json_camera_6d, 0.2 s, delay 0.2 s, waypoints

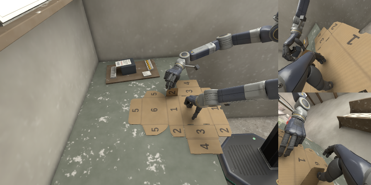R 188 -29 1008, -33 94 9, -45 -7 -89, 59, tips 15 10 125, 23 84 125, 6 84 125, -10 40 66, -21 39 60. L 292 106 941, -16 75 65, 1 66 -76, 70, tips 15 -4 124, 23 -89 125, 6 -89 125, -10 -40 66, -22 -39 60. Base. Camera 1575, -9 -76 -64
{"right": {"position": [0.188, -0.029, 1.008], "rotation": [0.829, 0.332, -0.451, -0.454, -0.072, -0.888], "gripper": 0.059, "thumb": [0.015, 0.010, 0.125], "index": [0.023, 0.084, 0.125], "middle": [0.006, 0.084, 0.125], "ring": [-0.010, 0.040, 0.066], "little": [-0.021, 0.039, 0.060]}, "left": {"position": [0.292, 0.106, 0.941], "rotation": [0.987, 0.115, 0.111, 0.009, 0.655, -0.755], "gripper": 0.070, "thumb": [0.015, -0.004, 0.124], "index": [0.023, -0.089, 0.125], "middle": [0.006, -0.089, 0.125], "ring": [-0.010, -0.040, 0.066], "little": [-0.022, -0.039, 0.060]}, "base": [0.000, 0.000, 0.000]}

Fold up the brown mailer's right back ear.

{"right": {"position": [0.187, 0.014, 0.993], "rotation": [0.828, 0.332, -0.452, -0.455, -0.074, -0.887], "gripper": 0.058, "thumb": [0.016, 0.011, 0.125], "index": [0.023, 0.084, 0.125], "middle": [0.006, 0.083, 0.125], "ring": [-0.010, 0.040, 0.066], "little": [-0.021, 0.039, 0.060]}, "left": {"position": [0.294, 0.112, 0.945], "rotation": [0.988, 0.106, 0.108, 0.014, 0.649, -0.761], "gripper": 0.070, "thumb": [0.015, -0.004, 0.124], "index": [0.025, -0.090, 0.126], "middle": [0.006, -0.089, 0.125], "ring": [-0.010, -0.040, 0.066], "little": [-0.021, -0.039, 0.060]}, "base": [0.000, 0.000, 0.000]}
